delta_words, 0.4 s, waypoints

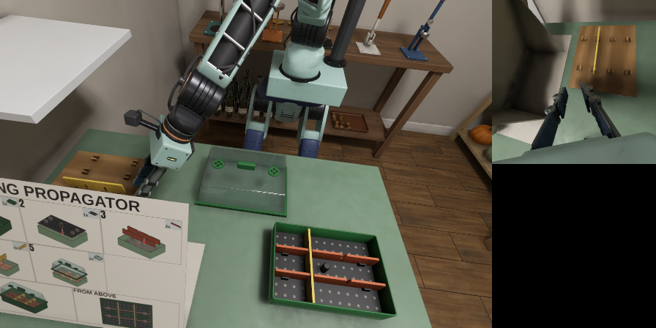R -216 475 321, -54 82 -18, -28 2 96, 33. Base. Camera 584, 5 76 65, 100 -7 0

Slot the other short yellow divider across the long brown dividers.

R left 138 down 11 away 52 tipnear 1 cw 23 tipleft 1 B500500500
